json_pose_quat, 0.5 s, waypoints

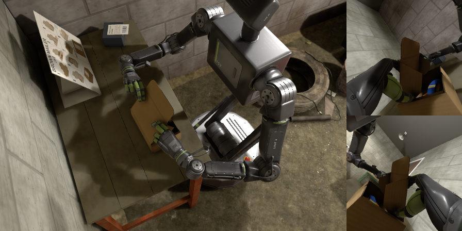R 437 -144 931, 24 84 -48, -3 50 87, 70, tips 15 4 124, 24 89 126, 6 89 125, -10 40 66, -21 39 59. L 435 39 925, 18 -81 -55, -16 53 -83, 71, tips 15 -4 124, 24 -89 125, 6 -89 125, -10 -40 66, -21 -39 59. Base. Camera 618 534 1995, -22 -44 -87, -87 49 -2
{"right": {"position": [0.437, -0.144, 0.931], "rotation": [0.113, 0.046, 0.858, 0.498], "gripper": 0.070, "thumb": [0.015, 0.004, 0.124], "index": [0.024, 0.089, 0.126], "middle": [0.006, 0.089, 0.125], "ring": [-0.010, 0.040, 0.066], "little": [-0.021, 0.039, 0.059]}, "left": {"position": [0.435, 0.039, 0.925], "rotation": [0.042, -0.115, 0.873, -0.471], "gripper": 0.071, "thumb": [0.015, -0.004, 0.124], "index": [0.024, -0.089, 0.125], "middle": [0.006, -0.089, 0.125], "ring": [-0.010, -0.040, 0.066], "little": [-0.021, -0.039, 0.059]}, "base": [0.000, 0.000, 0.000]}

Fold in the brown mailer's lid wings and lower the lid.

{"right": {"position": [0.442, -0.144, 0.923], "rotation": [0.079, 0.067, 0.861, 0.497], "gripper": 0.069, "thumb": [0.016, 0.005, 0.124], "index": [0.024, 0.089, 0.125], "middle": [0.006, 0.088, 0.125]}, "left": {"position": [0.438, 0.039, 0.917], "rotation": [0.006, -0.134, 0.873, -0.468], "gripper": 0.069, "ring": [-0.010, -0.041, 0.066]}}
